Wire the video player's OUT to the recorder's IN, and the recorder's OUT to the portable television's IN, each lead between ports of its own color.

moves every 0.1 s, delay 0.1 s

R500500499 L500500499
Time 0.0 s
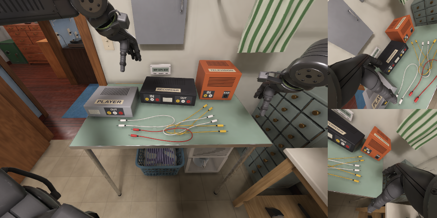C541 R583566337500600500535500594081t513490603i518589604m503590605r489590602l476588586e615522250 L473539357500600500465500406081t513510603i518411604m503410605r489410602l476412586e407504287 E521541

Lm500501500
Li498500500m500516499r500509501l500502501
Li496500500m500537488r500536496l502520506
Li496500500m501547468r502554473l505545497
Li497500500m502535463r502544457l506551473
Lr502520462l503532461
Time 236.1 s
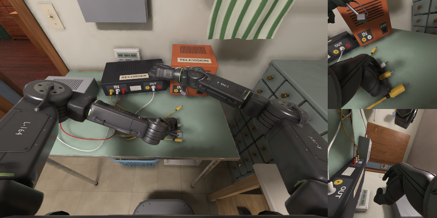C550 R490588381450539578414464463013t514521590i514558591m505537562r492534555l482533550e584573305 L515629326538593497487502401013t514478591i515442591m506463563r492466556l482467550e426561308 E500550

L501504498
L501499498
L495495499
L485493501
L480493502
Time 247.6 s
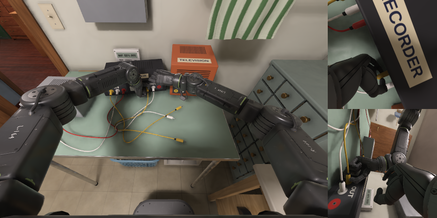C550 R490595381451539578414465463013t514521590i514558591m505537562r492534555l482533550e582578303 L479621388571553546553417515008t510475590i515447592m506462553r491464547l482465543e425564307 E500550

R498494499497501500500 L488490488t503500500i500499500m500500505r500501505
R496489500495502500500 L482488481501502502500i500501500m500501504r500500503l500500502
R494485500493503500500 L480489477502505505500m500501504r500500502l501500501e470487489
R494481501491503500500 L484492479503508509500l501500501
R493480501490503500500 L489494484504511513500
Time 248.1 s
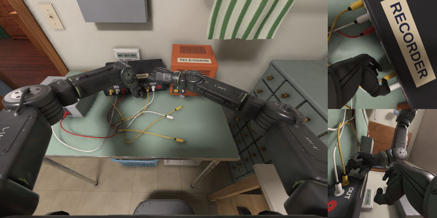C550 R489592381452542577413463467013t514521590i514558591m505537562r492534555l482533550e582574305 L474618383570555545555418513013t514478590i514442592m506463561r491466554l482467548e417562304 E500550

R493479501490503500500 L493497489505513516500r500500501l500500501
R493479501490503500500 L495498491506514518500l500500501
R493478501490503500500 L496499491506515518500r500501501
R493478501490503500500 L496499490506515518500
R493479501490503500500 L495499489505515518500
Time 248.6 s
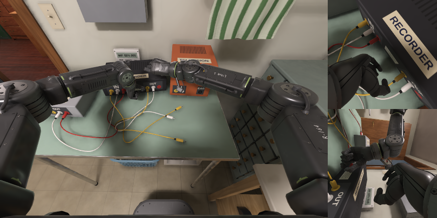C550 R486584382456553572412459476013t514521590i514558591m505537562r492534555l482533550e581560308 L470616378565566538572431496013t514478590i514442592m506464562r492466555l482467550e413557303 E500550

R493479501491503500500 L495499489506514518500
R493479500490504500500 L495500488506514518500e500488501
R493479501490504500500 L495500488506514518500
R493478501490504500500 L495501487506514518500
R493479501490503500500 L495501486506514518500
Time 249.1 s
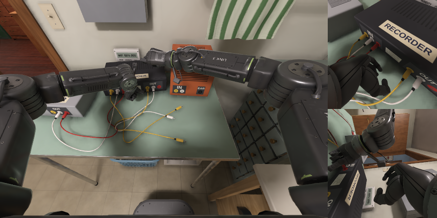C550 R483576383459563566411456486013t514521590i514558591m505537562r492534555l482533550e577546310 L468616374553579531585453475013t514478590i514442592m506464562r492467556l482467550e413553303 E500550

R493478501490503500500 L495502486506514518500
R493479501490503500500 L495501486506514518500
R493478501491503500500 L495501486505514518500
R493479501491503500500 L495502485505514518500
R493481501491503500500 L496502486505513517500
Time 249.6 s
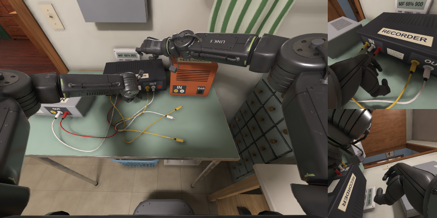C550 R480567383462571558411455496013t514521590i514558591m505537562r492534555l482533550e571534310 L465617368538588529587478455013t514478590i514442592m506464562r492467556l482467550e412550302 E500550

R494483501492503500500 L496502488505512515500e501491500
R495486500494502500500 L497501490504509511500e500494500
R497490500496502500500 L498501493503507508500e500496500
Le500497500
R499498499
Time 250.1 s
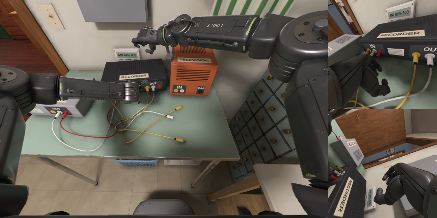C550 R478561384464577552411455504013t514521590i514558591m505537562r492534555l482533550e566526309 L463617364525592530581497441013t514478590i514442592m506464562r492467556l482467550e412547302 E500550

L500501498
hold
hold
hold
B497500496
B490502484
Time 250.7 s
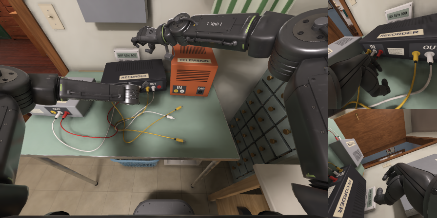C550 R478560384464578552411455505013t514521590i514558591m505537562r492534555l482533550e565525309 L463618363523593530580499440013t514478590i514442592m506464562r492467556l482467550e412547302 E500550

R501500497500500500500 B479504466
B469506451
R502498495 B462507440
B459508435
B459508435
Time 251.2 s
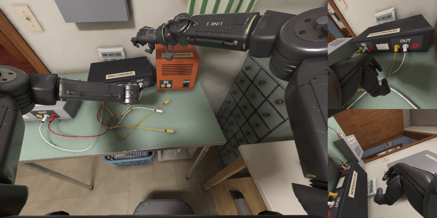C550 R478560383464578552411455505013t514521590i514558591m505537562r492534555l482533550e565525308 L463618363523593530580499440013t514478590i514442592m506464562r492467556l482467550e412547302 E500550

B463507441
B470506451
B479504465
B489502482
hold
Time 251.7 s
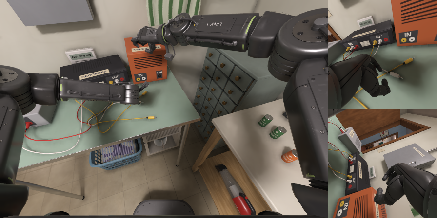C550 R478560384464578552411455505013t514521590i514558591m505537562r492534555l482533550e565526310 L463617364523593530580499440013t514478590i514442592m506464562r492467556l482467550e412547303 E500550

hold
hold
hold
hold
hold
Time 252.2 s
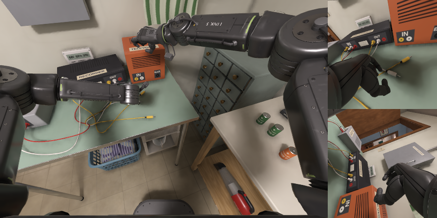C550 R478560384464578551411455505013t514521590i514558591m505537562r492534555l482533550e565525309 L463618363523593530580499440013t514478590i514442592m506464562r492467556l482467550e412547302 E500550

hold
hold
hold
L500500506
L500501514
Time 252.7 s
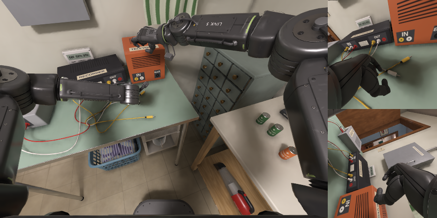C550 R478560384464578551411455505013t514521590i514558591m505537562r492534555l482533550e565525309 L463618363523593530580499440013t514478590i514442592m506464562r492467556l482467550e412547302 E500550

L500501525
L500501533
L500500537e520503510
L500500535501499501500
L501500529
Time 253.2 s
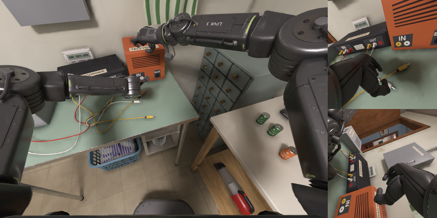C550 R478560384464578551411456505013t514521590i514558591m505537562r492534555l482533550e565525309 L463618375523593529580499440013t514478590i514442592m506464562r492467556l482467550e416549304 E500550

L501500521
L500500512
L500500505
hold
hold
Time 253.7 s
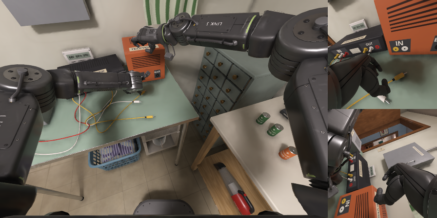C550 R478560384464578551411455505013t514521590i514558591m505537562r492534555l482533550e565525309 L463618382522593530580500441013t514478590i514442592m506464562r492467556l482467550e421550307 E500550

hold
L503504503
L507509508
L511515514500499500500
L514521518500498500500
L513525517
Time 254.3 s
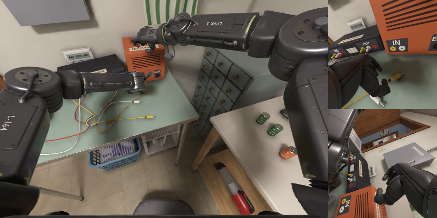C550 R478560384464578551411456505013t514521590i514558591m505537562r492534555l482533550e565525309 L465621385522593530581500441013t514478590i514442592m506464562r492467556l482467550e424552308 E500550

L511527513
L507523508
L503517504
hold
hold
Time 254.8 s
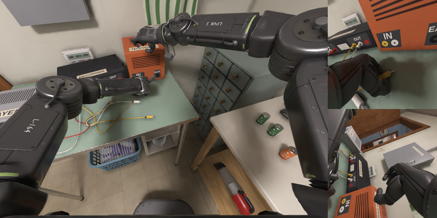C550 R478560384464578551411455505013t514521590i514558591m505537562r492534555l482533550e565525309 L468630390522593530582500442013t514478590i514442592m506464562r492467556l482467550e433559310 E500550

hold
hold
Lt501498500i501503500
Lt501496500i501505500
Lt501496500
Lt500497500i500505500
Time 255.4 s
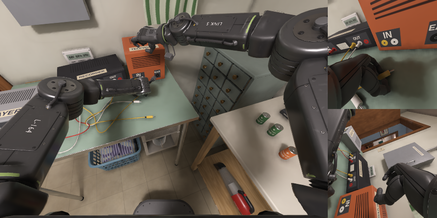C550 R478560384464578551411455505013t514521590i514558591m505537562r492534555l482533550e565525309 L468630390522593530582500442010t514477590i515445592m506464562r492467556l482467550e433560310 E500550

Li500505500
Lt500498500i500505500
Lt500498500i501505500
Lt500499499i500503498
Lt501493496i502508495m500500498r500499498l500500499
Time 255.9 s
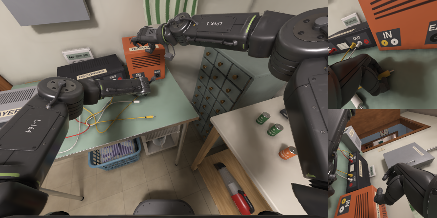C550 R478560384464578551411455505013t514521590i514558591m505537562r492534555l482533550e565525309 L468630390522593531582500442004t514474590i515451592m506464562r492467556l482467550e433560310 E500550

L501501499t502487493i503513491m500500497r500500497l501500498
Lt502485492i503513491
Lt502484492i503514491m500500497r500500498l501500498
Lm500500497r500500498l500500498
Lr500500498
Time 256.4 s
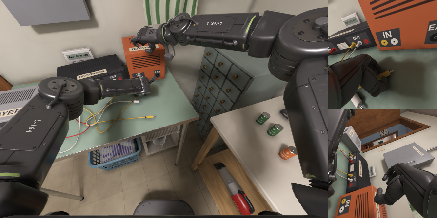C550 R478560384464578551411455505013t514521590i514558591m505537562r492534555l482533550e565525309 L468630390522593530582500442002t515472589i516453591m506464559r492466553l483467548e434560310 E500550

Li503515491m500500497r500500498l500500498
hold
Lm500500497r500500498l501499498
L500496499e501494501
L500488498
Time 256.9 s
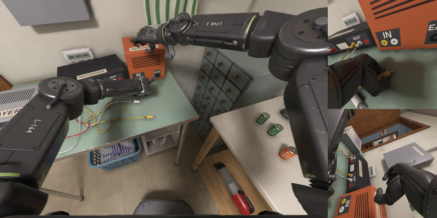C550 R478560384464578551411455505013t514521590i514558591m505537562r492534555l482533550e565525309 L468630390522593530582500442001t515472590i516453591m506463555r492466550l482467545e434560310 E500550

L503477495m500499499r500499498l500499499
L507468489
L513465479
L520468469
Re499500500 L527474460e497472499
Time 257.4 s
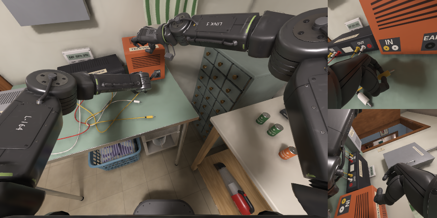C550 R478560384464578551411455505013t514521590i514558591m505537562r492534555l482533550e565525309 L470622388522593531582500442002t515472590i516453591m506463553r492466548l482465543e431554310 E500550

L530479456r500499499l500499499e504468500
L530482455e512465501
L527485458e514467500
L523489464e516472500
L517492473e513477499
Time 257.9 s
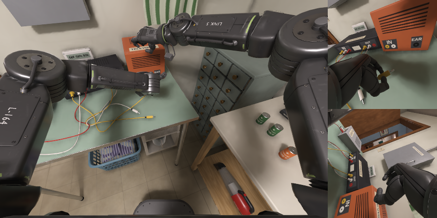C550 R478560384464578551411455505013t514521590i514558591m505537562r492534555l482533550e565525309 L482612372522592531581500442002t515472590i516453591m506463553r492465547l482464543e432542310 E500550

L511495482e510483499
L506497490
hold
hold
hold
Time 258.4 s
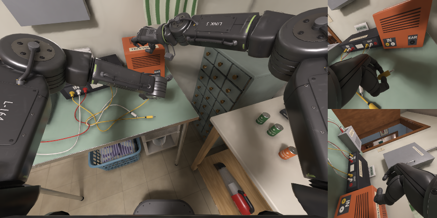C550 R478560384464578551411455505013t514521590i514558591m505537562r492534555l482533550e565525309 L486610364522593531582500442002t515472590i516453591m506463553r492465547l482464542e436535309 E500550

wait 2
L501508501500502500500
L503517503500505500500
L505528505500510500500
L505536507500513500500
L505540507500511500500
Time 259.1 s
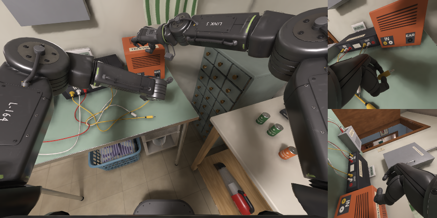C550 R478560384464578551411455505013t514521590i514558591m505537562r492534555l482533550e565525309 L487614365523593529579500438002t515472590i516453591m506463553r492465547l482464542e436538310 E500550

L504540505500508500500e502532503
L503533503e501530502
L502525501e502524501
L501515500e501512500
hold
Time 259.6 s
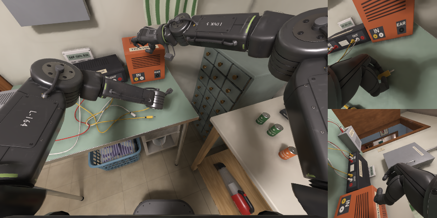C550 R478560384464578551411455505013t514521590i514558591m505537562r492534555l482533550e565525309 L489628368526593526572500430002t515472590i516453591m506463553r492465547l482464542e437550311 E500550

hold
hold
L500501499
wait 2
Lt501492496i501508496
Lt500500499i500501500
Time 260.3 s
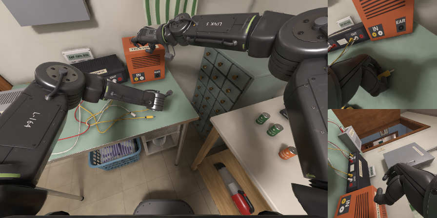C550 R478560384464578551411455505013t514521590i514558591m505537562r492534555l482533550e565525309 L489630368526593526571500430002t515472590i516453591m506463553r492465547l482464542e437551311 E500550

Lt500501500i500499500
Lt500501500i500498500
Lt500502500i500498499
Lt500503500i500498499
Lt500507500i500492499m500501503r500500502l500501503
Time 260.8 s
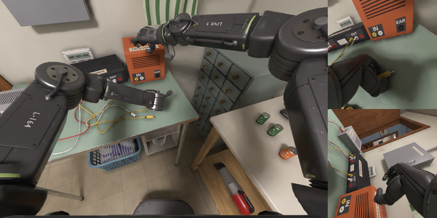C550 R478560384464578551411455505013t514521590i514558591m505537562r492534555l482533550e565525309 L489630368526593526571500430005t514474590i515450592m506463553r492465547l482464542e437551311 E500550

Lt500505500i499493500m500500505r500501503l500501502
Lt500502500m500500505r500501506l501502505
Lm499500505l500501502
Lm499500504l501502503
Lm500500503r500500502l500501502
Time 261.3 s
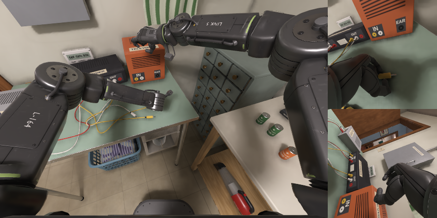C550 R478560384464578551411455505013t514521590i514558591m505537562r492534555l482533550e565525309 L489630368526593526571500430014t514479590i514443591m506463559r492466552l482466547e437551311 E500550

Lm500500502
Lr500500502l500500501
Ll500500501
Ll500500501
R501502498500501501500 L498495497
R504505497499502503500 L496487495
R507510496497504505500 L492481491501502500500
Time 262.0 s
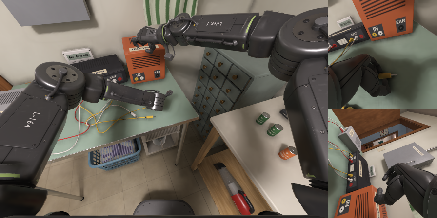C550 R478560384464578551411455505013t514521590i514558591m505537562r492534555l482533550e565525309 L489630368526593526571500430013t514479590i514443591m505463562r492466555l482467550e437551311 E500550

R511515494495505507500 L488480486501506500500
R514519494494507509500 L487484484500511500500
R516522493494508511500 L488489487500517499500e465492490
R517523493494508512500 L490494490500521500500e465498489
R518524492493509512500 L492496492500523500500
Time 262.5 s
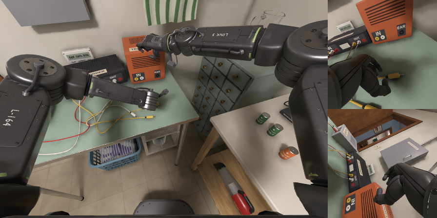C550 R482566382460577549416447515013t514521590i514558591m505537562r492534555l482533550e573530309 L485623363529593524564500423013t514479590i514443591m505463562r492466555l482467550e428545309 E500550

R518524492493509512500 L492497492500524500500
R518524492493509512500 L492498491500524500500
R518524492493509512500 L491498490500524500500
R517524493493508512500 L490498490500524499500e471498485
R517524493493508512500 L489498489500524499500e471499484
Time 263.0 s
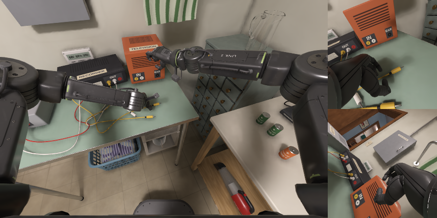C550 R489575379453575547429436531013t514521590i514558591m505537562r492534555l482533550e584543308 L482621360535593513535500406013t514479590i514443591m505463562r492466555l482467550e415544304 E500550

R517524492494508512500 L488498487500524499500e471502483
R517524492494509512500 L487498486500524500500e473500483
R518524492493509512500 L487498486500524500500e475501483
R518524492493509512500 L487498486500524500500e479496484
R518524493493509512500 L487499486500524500500e483493486
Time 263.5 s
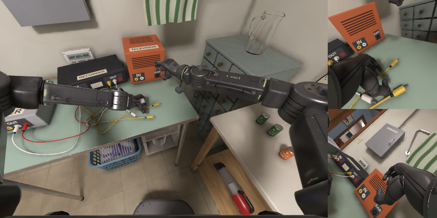C550 R496585377447571546445430545013t514521590i514558591m505537562r492534555l482533550e592560304 L477621354538593501502500400013t514479590i514443591m505463562r492466555l482467550e404545297 E500550

R517524493493509512500 L487499486500524500500e490487490
R518524493493509512500 L488498485500525500500e497478494
R517524492494508512500 L490499483499525499500e508467500
R517523492494508511500 L490498488500522500500e507472500
R516522493495508510500 L489498491501520500500e490503492
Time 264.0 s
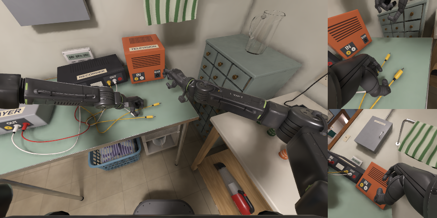C550 R503594374441566546464427558013t514521590i514558591m505537562r492534555l482533550e597575296 L472620348536592486467499406013t514479590i514443591m505463562r492466555l482467550e400538293 E500550

R516522493494508511500 L488497491501520500500
R515523493494509511500 L487498487500523500500
R516524492493509512500 L487497484500525499500
R517524492494509512500 L487497484500525499500
R517523493494508511500 L489497485500523499500
